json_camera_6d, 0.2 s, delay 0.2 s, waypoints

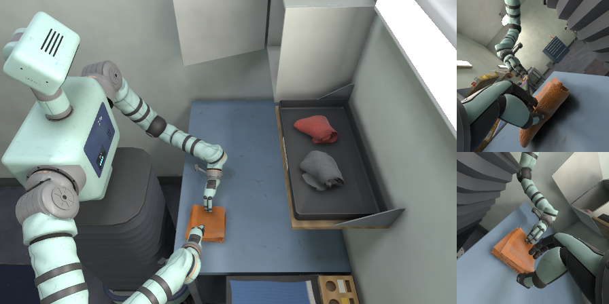R -102 298 1013, 7 46 88, 18 -88 44, 40, tips 13 13 104, 17 65 105, 4 66 105. L -74 215 1160, -1 91 41, 9 -41 91, 5, tips 15 -29 104, 18 -47 106, 4 -48 105. Base. Camera 1072, -2 -63 -77
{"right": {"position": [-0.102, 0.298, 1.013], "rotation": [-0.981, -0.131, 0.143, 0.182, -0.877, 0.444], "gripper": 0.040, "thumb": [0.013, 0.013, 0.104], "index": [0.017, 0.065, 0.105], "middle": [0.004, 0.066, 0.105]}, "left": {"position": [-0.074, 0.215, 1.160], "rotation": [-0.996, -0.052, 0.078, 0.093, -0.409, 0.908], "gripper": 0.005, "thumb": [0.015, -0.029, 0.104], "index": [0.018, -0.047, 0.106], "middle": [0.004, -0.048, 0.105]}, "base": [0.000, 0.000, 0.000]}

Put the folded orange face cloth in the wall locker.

{"right": {"position": [-0.102, 0.298, 1.014], "rotation": [-0.982, -0.130, 0.138, 0.178, -0.878, 0.445], "gripper": 0.041, "thumb": [0.013, 0.013, 0.104], "index": [0.018, 0.065, 0.105], "middle": [0.004, 0.066, 0.105]}, "left": {"position": [-0.073, 0.209, 1.136], "rotation": [-0.995, -0.052, 0.080, 0.095, -0.413, 0.906], "gripper": 0.001, "thumb": [0.014, -0.044, 0.099], "index": [0.016, -0.035, 0.101], "middle": [0.004, -0.042, 0.102]}, "base": [0.000, 0.000, 0.000]}
